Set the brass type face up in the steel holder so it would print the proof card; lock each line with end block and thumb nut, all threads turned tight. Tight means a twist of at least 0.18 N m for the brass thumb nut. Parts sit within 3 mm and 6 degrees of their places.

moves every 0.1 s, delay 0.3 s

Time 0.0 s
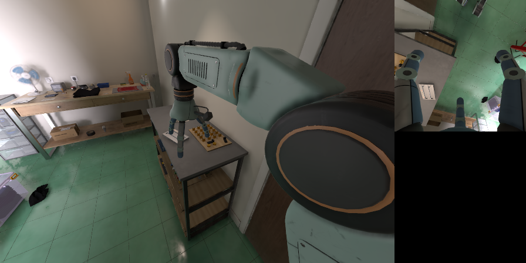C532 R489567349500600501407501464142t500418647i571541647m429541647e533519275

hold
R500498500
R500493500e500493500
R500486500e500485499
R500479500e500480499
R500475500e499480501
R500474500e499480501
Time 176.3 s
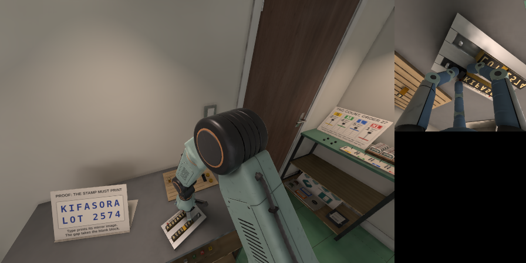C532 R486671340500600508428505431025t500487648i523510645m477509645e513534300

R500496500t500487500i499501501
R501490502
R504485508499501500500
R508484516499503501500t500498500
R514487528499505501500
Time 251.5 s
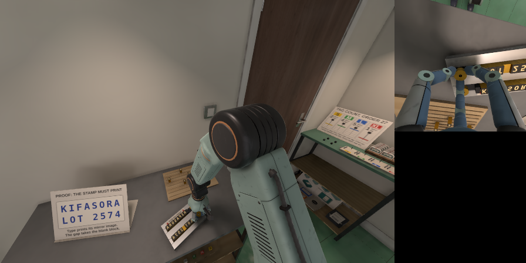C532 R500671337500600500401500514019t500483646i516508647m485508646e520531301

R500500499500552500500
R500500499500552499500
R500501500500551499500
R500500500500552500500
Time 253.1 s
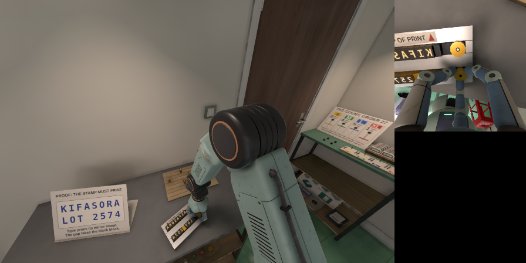C532 R500671336500600500598500483019t500483646i516509646m485508646e520531301

R500500500500532500500
R500500500500518500500
R500501500500508500500
R500500500500503500500
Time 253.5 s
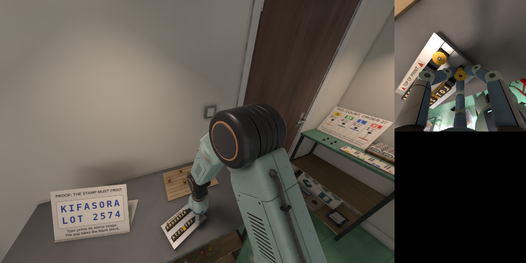C532 R500671336500600500576500435019t500483646i516509647m485509646e520531301

R500500500
hold
Rt501507497i489494495m510495495
R500499500t500502499i496498499m504498499
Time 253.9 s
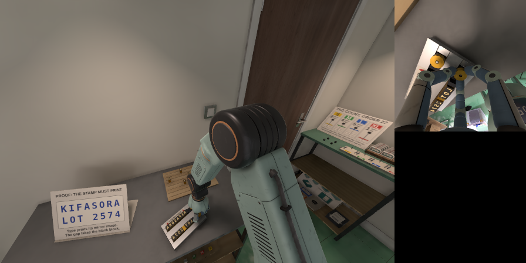C532 R500671336500600500570500429019t500483646i516509647m485509646e520531301

Rt500499500i501501500m499500500
R500498501t500497500i502502500m497501500
R500497501500499500500t500496500i503502500m497502500
R500495501500495500500
R500494500500487500500i501501500m498501500
R500495500500472500500
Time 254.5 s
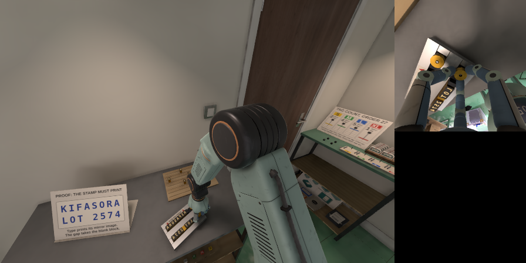C532 R500671336500600500571500429024t500480647i518510647m483510647e520531300

R501498500500458500500
R500499500500449500500
R500500500500445500500
R500500500500444500500
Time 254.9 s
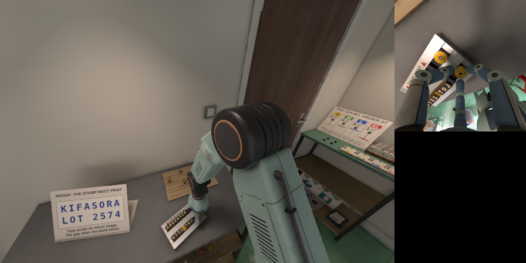C532 R500669336500600500592500462029t500478647i519511647m480511647e521530299

R500500500500445500500
R500500500500444500500
R500500500500444500500
R500500500499444501500
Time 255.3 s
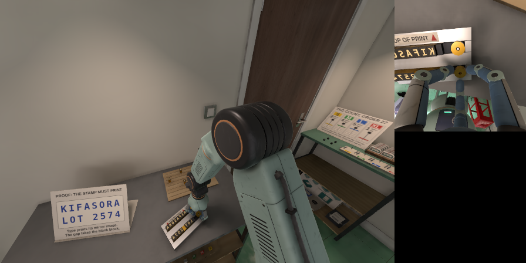C532 R500668336500600500591500542029t500478647i519511647m480511647e521530299

R500500500499443501500
R500500500500444500500
R500500500500444500500
R500500500500444500500
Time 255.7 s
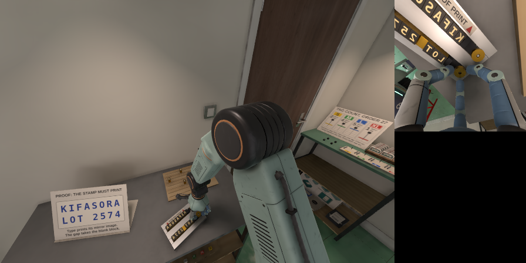C532 R500668336500600500530500595029t500478647i519511647m480511647e521530299

R500500500500445500500
R500500500500444501500
R500500500500443501500
R500500500500444500500
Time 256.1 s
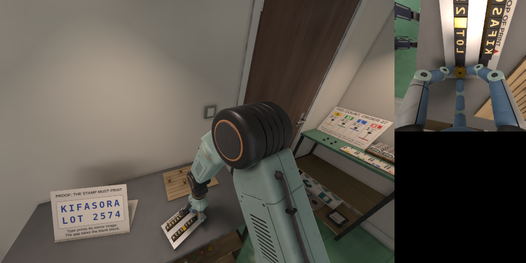C532 R500668336500600500459500591029t500478647i519511647m480511647e521530299

R500500500500444500500
R500500500500444500500
R500500500500444500500
R500501500500444500500
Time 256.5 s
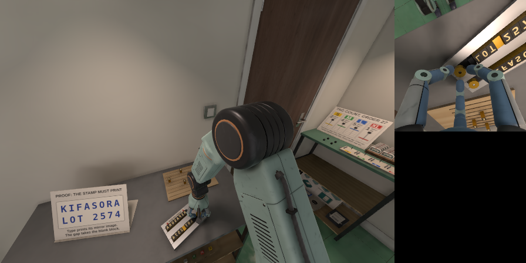C532 R500668336500600500402500520029t500478647i519511647m480511647e521530299

R500502500500445500500
R500503500500447500500
R500505500500451500500
R500505500500466500500
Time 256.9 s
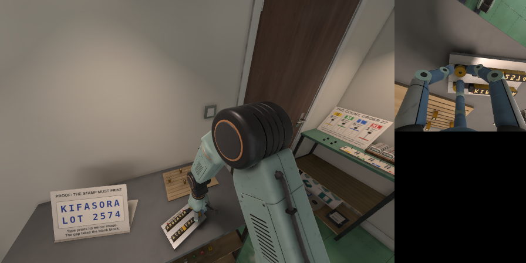C532 R500669336500600500414500450029t500478647i519511647m480511647e521530299

R500504500500480501500
R500502500500491501500
hold
hold
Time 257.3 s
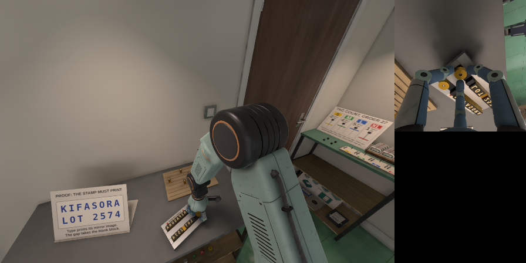C532 R500671336500600500461500408029t500478647i519511647m480511647e520531300

Rt500505500i495497500m505497500
hold
Rt500505500i495497500m506497500
Rt500501500i499500499m506497499
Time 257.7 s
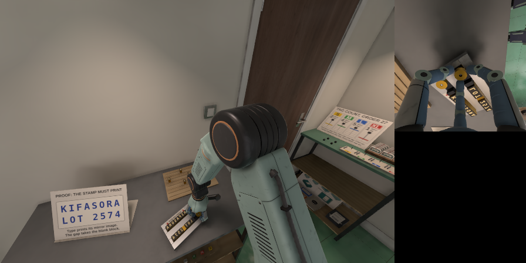C532 R500671336500600500462500407027t500479647i519511647m481511647e520531301

Rt500504498i493496496m506497497
R500501500t500508496i488493494m510494494
Ri487493494m510494494
R500500500500505500500
R500500500500512499500i489494495
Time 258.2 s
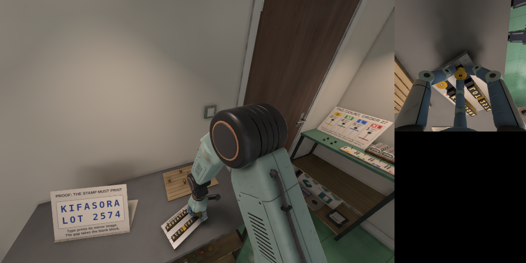C532 R500671336500600500462500407020t500482647i517509647m485509647e520531301

R500500500500526499500
R500500500500539500500
R500500500500547500500
R500500500500551500500t500508496i488494494m511494494
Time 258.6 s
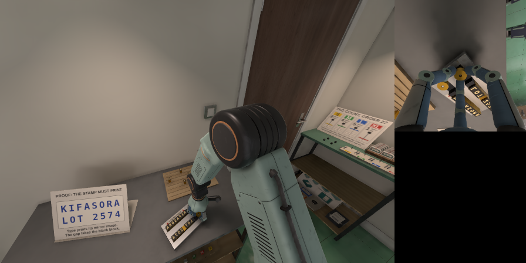C532 R500671336500600500444500417020t500482646i516509647m485509647e520531301

R500500500500552500500t500509496i486493494m512493494
R501500500500552500500t500510496i485493493m513492493
R501500500500552499500t500511495i484492492
R500500500500552499500m514491492
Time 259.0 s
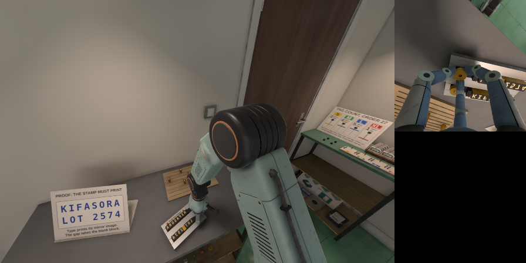C532 R500671336500600500403500475019t500482646i516509647m485509647e520531301

R500500500500552500500
R501500500500552500500t500509496i486495493m512492493
R501500500500552500500t500508497i487496495m510493495
R500500500500552500500t500509496i486494493m511492493
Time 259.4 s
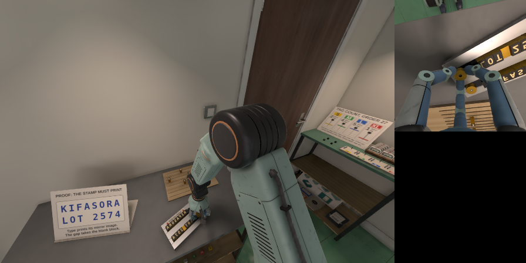C532 R500671336500600500419500558019t500483646i516508647m485509647e520531301

R500500500500552500500t500510496i485493493m513492493
R500500500500552499500t500511495i484492492m514491492
R500500500500552499500
R500500499500552500500i484493492
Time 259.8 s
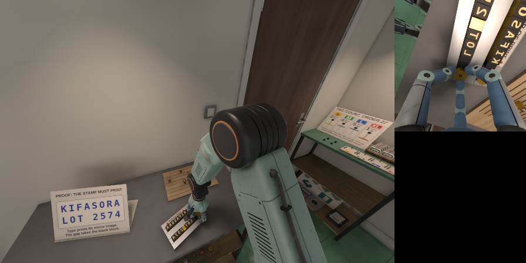C532 R500671336500600500472500596019t500482646i516509647m485508647e520531301

R501500499500552500500
R500500500500553500500
R500500500500552499500
R500500499500551499500
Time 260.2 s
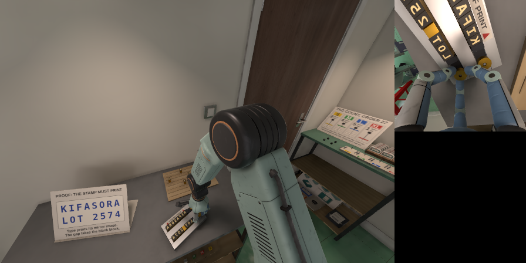C532 R500671336500600500556500583019t500483646i516509647m485508647e520531301

R500500499500552500500
R500500500500552500500
R500500500500551500500
R500500500500552499500
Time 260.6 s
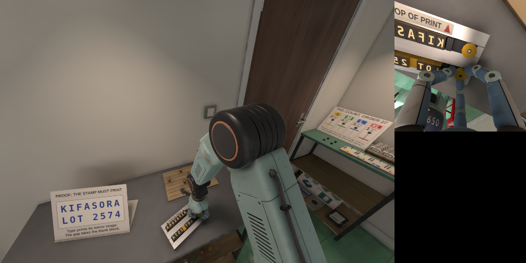C532 R500671336500600500596500529019t500483646i516509647m485508647e520531300

R500500500500549499500
R500500500500546500500
R500500500500533500500
R500500500500518500500
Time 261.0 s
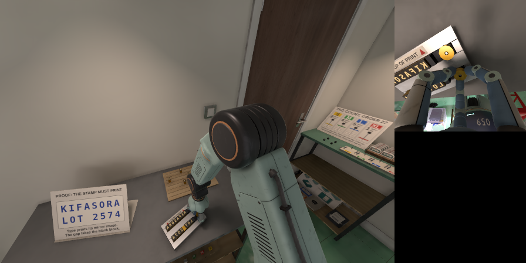C532 R500671336500600500590500457019t500483646i516509647m485508647e520531301

R500500500500508500500t500509496i487495494m512493494
Rt500507497i489496495m510494495
hold
hold
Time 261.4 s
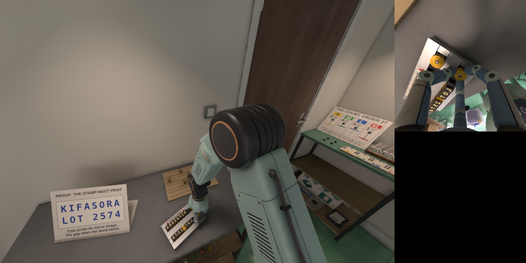C532 R500671336500600500570500429019t500483646i516509647m485508647e520531301

R500499500t500504499i494498498m505497498
R500498500t500501500i500499500m501500500
R500497500t500498500i502501500m498501500
R500496500500499500500t500496499i503502499m497502499
R500496500500495500500i503502499m497502499
R500496500500487500500t500498500
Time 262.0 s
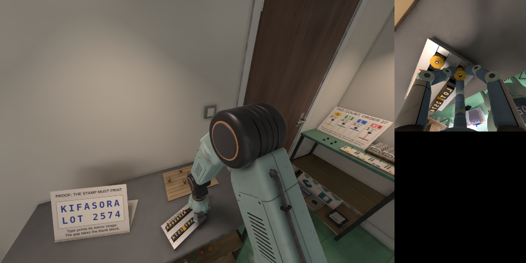C532 R500671336500600500571500429022t500481647i517510648m483509647e520531300

R500497500500472500500
R500497500500457500500t500499500
R500499500500449500500
R500500500500446500500
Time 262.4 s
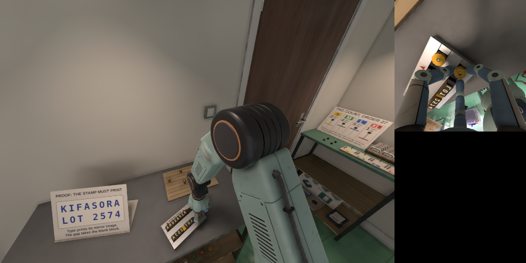C532 R500669336500600500580500440029t500478646i520511647m481511646e521530299

R500500500500445501500
R500500500500444501500
R500500500500443500500
R500500500500445500500
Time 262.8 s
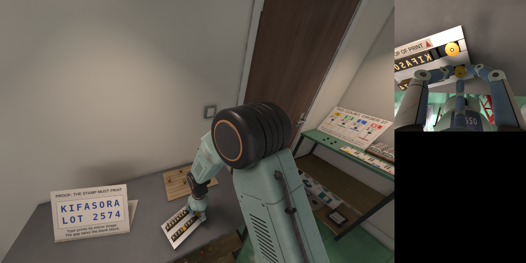C532 R500669336500600500598500522030t500477646i520512647m480511647e521530299

R500500500500444500500
R500500500500445500500
R500500500499444500500
R500500500499443500500
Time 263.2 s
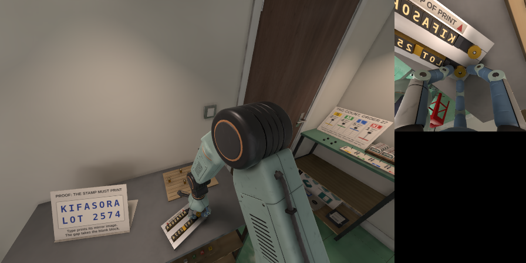C532 R500669336500600500549500587030t500477646i520512647m480511647e521530299

R500500500500444501500
R500500500500444501500
R500500500500445500500
R500500500500444500500
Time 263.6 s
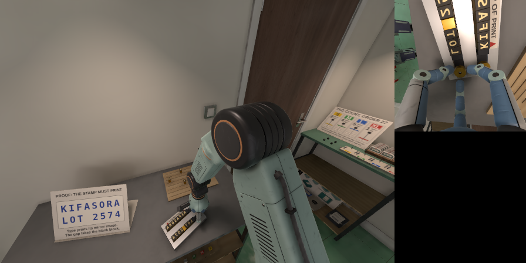C532 R500669336500600500468500595030t500477646i520512647m480511647e521530299

R500500500500444500500
R500500500500444500500
R500500500500444500500
R500500500500445500500
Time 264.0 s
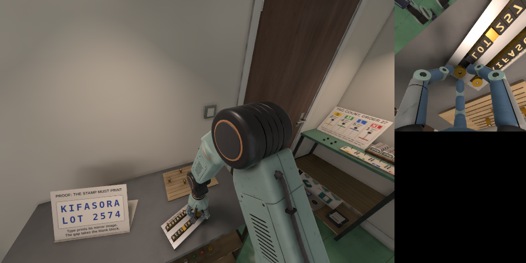C532 R500669336500600500408500540030t500477646i520512647m480511647e521530299

R500501500500444501500
R500501500500444501500
R500503500500446500500
R500505500500452500500
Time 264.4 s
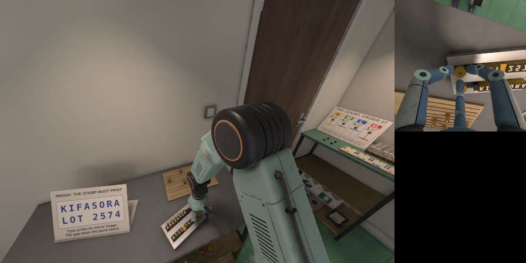C532 R500669336500600500405500469030t500477646i520512647m480511647e521530299

R500506500500464500500
R500504500500479500500
R500502500500492500500
hold
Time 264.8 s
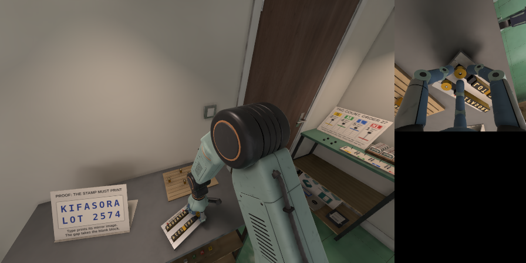C532 R500670336500600500452500412030t500477646i520512647m480511647e520531300

hold
Rt500504500i496498500m504498500
hold
Rt500504500i496497500m504498500
Rt500504500i496497500m505498500
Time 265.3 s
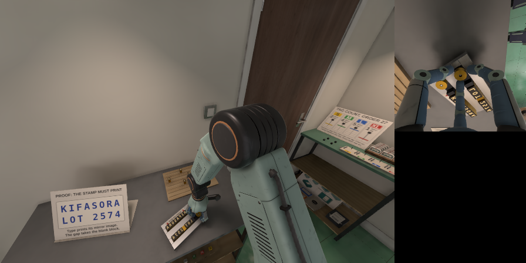C532 R500671336500600500462500407028t500478646i520511647m481511647e520531301

Rt500504500i498499500m500500499
Rt500502499i496498498m505497498
Rt500505497i491495495m509495495
Rt500507496i489494494m511494494
Ri491495495m510494495
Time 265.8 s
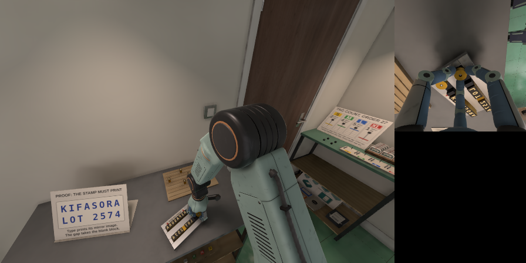C532 R500671336500600500462500407020t500482646i516509646m484509646e520531301

R500500500500504500500t500506497
R500500500500512500500m510495496
R500500500500526500500
R501500500500539500500
R501500500500547500500
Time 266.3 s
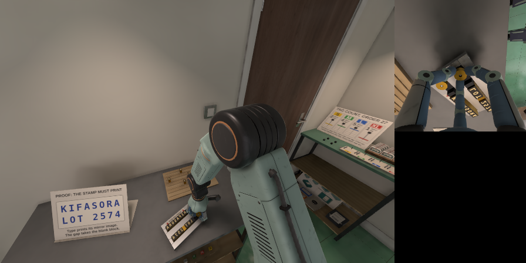C532 R500671336500600500455500411020t500482646i516509646m484509646e520531301

R500500500500551499500t500507497i489495495
R500500500500551499500t500508497i488494494m511493494
R500500500500551500500t500509496i486494493m512493493
R501500500500552500500m512492493
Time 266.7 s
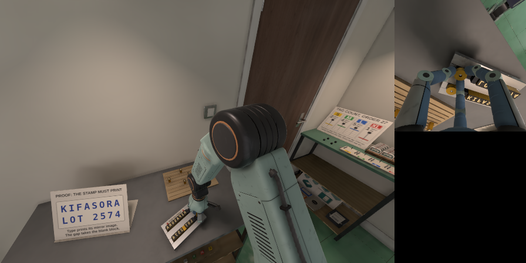C532 R500671336500600500410500457020t500482646i516509646m485509646e520531301

R501500500500551500500
R500500500500552499500m512493494
R500500500500552499500t500507497i488495494m510494495
R500500500500553500500t500506497i489496495m508495496
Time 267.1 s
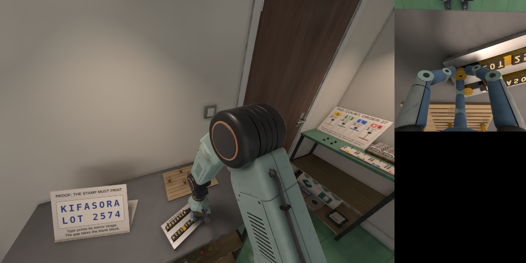C532 R500671336500600500405500532019t500483646i516508646m485508646e520531301

R500499500500552500500t500508497i488495494m510494495
R500500500500552500500t500509496i486494493m511493494
R500500500500552500500t500510496m512493494
R500499500500552500500
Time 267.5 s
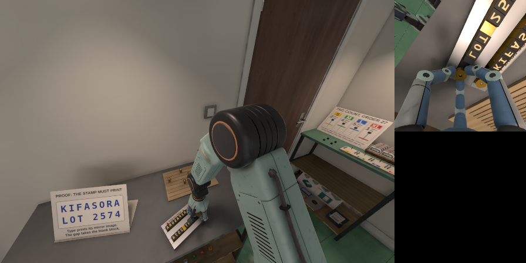C532 R500671336500600500463500593019t500482646i516508646m485508646e520531301

R500500500500552500500
R500500500500551499500
R500500500500552499500
R500500500500552500500
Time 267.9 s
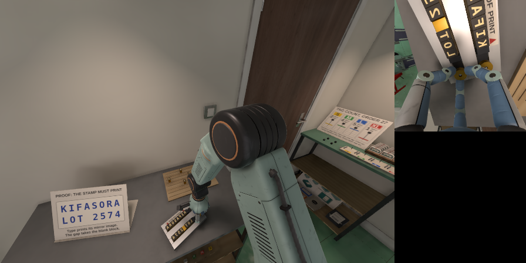C532 R500671336500600500530500596019t500482646i516508646m485508646e520531301

R500500500501553500500
R500500501500552500500
R500500501500551500500
R500500501500552499500
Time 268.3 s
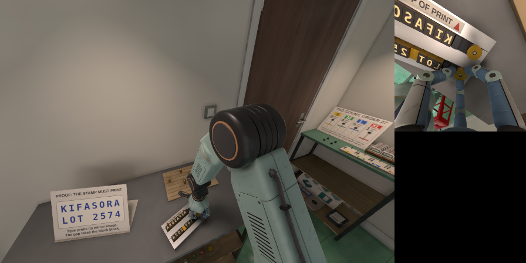C532 R500671336500600500592500539019t500482646i516509646m485508646e520531301

R500500500500551499500
R500500500500549500500
R500500501500545500500
R500500501500533500500
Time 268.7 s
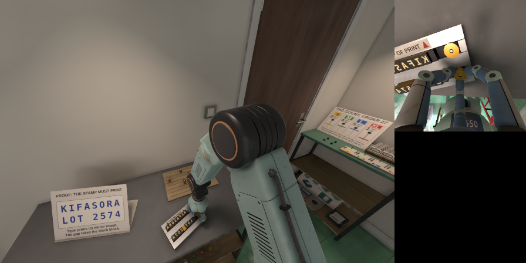C532 R500671336500600500594500465019t500483646i515509646m485508646e520531301

R500500500500518499500
R501500500500508499500
hold
hold
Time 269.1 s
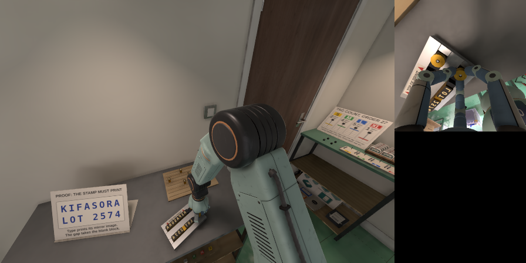C532 R500671336500600500572500431019t500483646i515509646m485508646e520531301

R500499500t500507496i490495495m510495495
R500497500t500502499i497498499m504498499
Rt500499500i501500500m499500500
R501496501500499500500t500497500i502502500m497501500
R500495501500495500500i502502499m497501499
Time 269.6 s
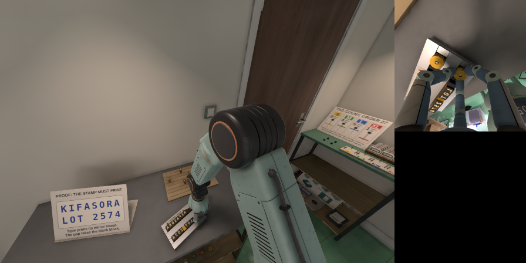C532 R500671336500600500571500429021t500482646i516509647m484509647e520531301

R500496500500487500500t500498500
R500497500500472501500m499501500
R500497500500458501500t500499500m499501500
R500498500500449500500i501500500m500501500
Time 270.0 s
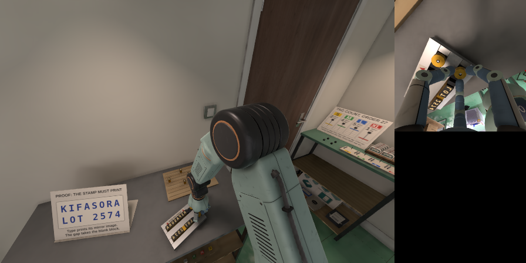C532 R500670336500600500577500436026t500479646i518511646m481509646e520530300

R500500499500444500500t500499500i501500501m500501500
R500500500500444500500m500501500
R500500500500445500500
R500500500500445501500
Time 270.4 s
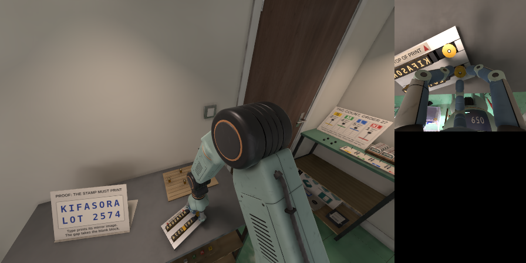C532 R500669336500600500599500513028t500478646i519511646m481511646e521530299

R500500500500445501500
R500500500500444500500
R500500500500443500500
R500500500500443500500
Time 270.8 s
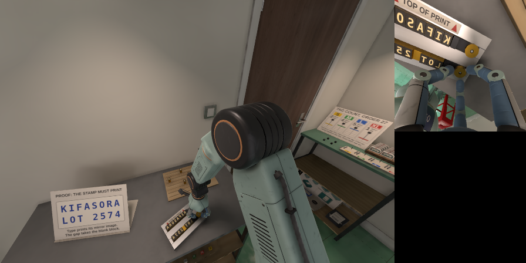C532 R500669336500600500559500581029t500478646i519511647m480511646e521530299

R500500500500443500500
R500500500500444500500
R500500500499444500500
R500500500499444500500
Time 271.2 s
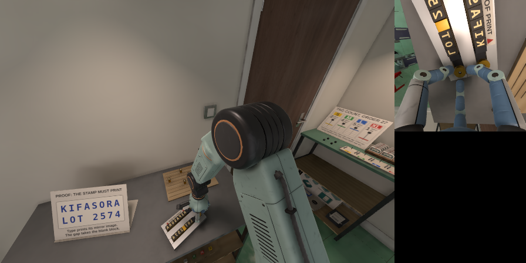C532 R500669336500600500489500599029t500478646i519511647m480511646e521530299

R500500500500444500500
R500500500500444501500
R500500500500444501500
R500500500500444500500
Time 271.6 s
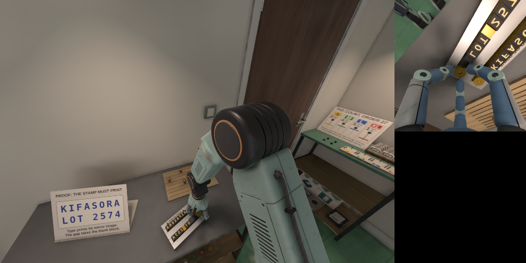C532 R500669336500600500419500558029t500478646i519511647m480511646e521530299

R500500500500444500500
R500501500500445500500
R500502500500445500500
R500503500500447500500
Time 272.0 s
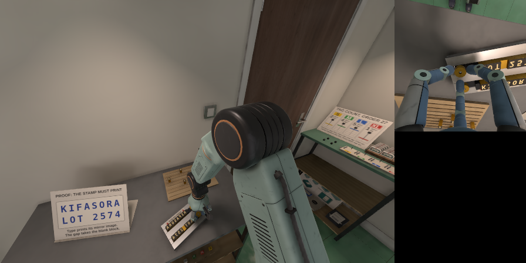C532 R500669336500600500402500478029t500478646i519511647m480511646e521530299

R500505500500452501500
R500505500500465501500
R500504500500480500500
R500502500500491500500
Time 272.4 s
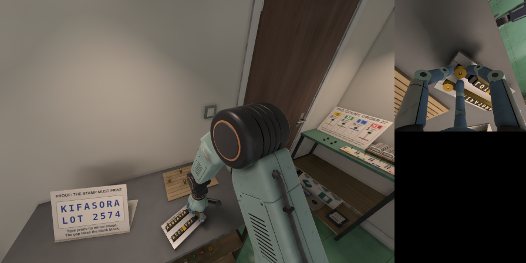C532 R500671336500600500451500413029t500478646i519511647m480511646e520531300

R500501500
hold
hold
Rt500504500i496497500m504498500
